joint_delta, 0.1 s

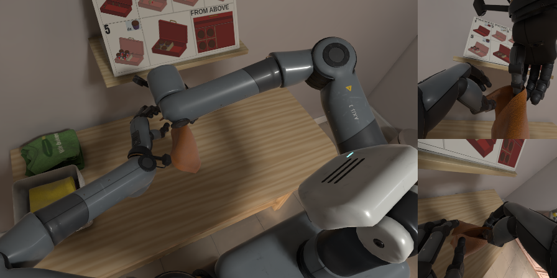R joints 110 37 -92 102 93 -101 145, 544 -8 1120, -4 7 -100, 45 -89 -8, 0, tips 18 45 121, 25 59 125, 6 56 124, -13 50 121. L joints 66 76 -79 130 154 42 -20, 578 49 1098, 47 -77 -42, -82 -21 -52, 32, tips 17 -22 124, 26 -71 125, 6 -71 125, -15 -72 121. Torso joints 708. Base. Camera 66 227 1757, 48 -34 -81, -46 -88 10

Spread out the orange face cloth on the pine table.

Rt504526485i498477489m500490495r500500500 L502474498481502505493499t500501500i500500500m500500500r500500500 B500500500
